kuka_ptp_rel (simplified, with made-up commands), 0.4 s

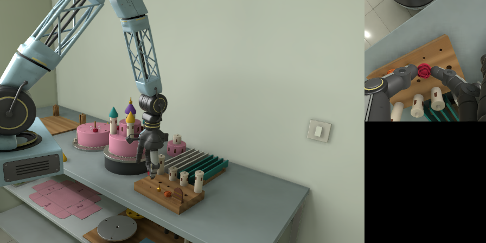R joints 4 31 4 132 -7 16 -70, 531 -8 112, 1 0 -100, 26 97 0, 21, tips 0 -25 176, 30 103 173, 0 19 177, -30 101 173. Torso joints 654. Base. Camera -15 -955 658, 56 77 -29, 82 -57 6

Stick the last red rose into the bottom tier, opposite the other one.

PTP_REL {A1 -0.68, A2 -10.92, A3 2.59, A4 1.08, A5 1.45, A6 9.84, A7 -0.84}
GRIP(6.2)
SET_index({index_x 0.0, index_y -5.5, index_z 2.1})
SET_ring({ring_x 0.0, ring_y -3.7, ring_z 2.1})
